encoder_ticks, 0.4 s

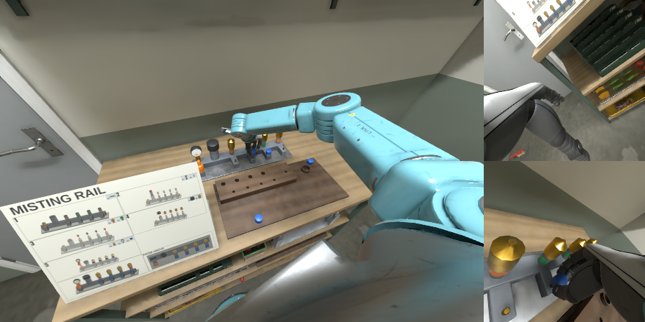R joints 87 37 -107 74 54 -81 115, 575 -361 930, 0 0 -100, 37 -93 0, 19, tips 15 30 124, 24 64 126, 6 64 125. L joints -59 35 12 113 21 -15 15, 150 400 754, 0 0 -100, -100 0 0, 96, tips 15 12 123, 21 -106 124, 4 -106 125. Torso joints 374. Base. Head -30 46. Camera 117 -40 1432, 61 -35 -71, -50 -87 0
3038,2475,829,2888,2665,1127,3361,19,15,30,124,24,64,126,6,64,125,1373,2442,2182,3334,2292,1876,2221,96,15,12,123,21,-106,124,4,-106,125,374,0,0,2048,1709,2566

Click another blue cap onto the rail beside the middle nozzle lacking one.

3030,2466,824,2882,2658,1123,3366,4,17,46,120,23,55,123,6,59,123,1374,2443,2181,3333,2292,1876,2221,96,15,12,123,21,-106,124,4,-106,125,374,0,0,2048,1709,2566
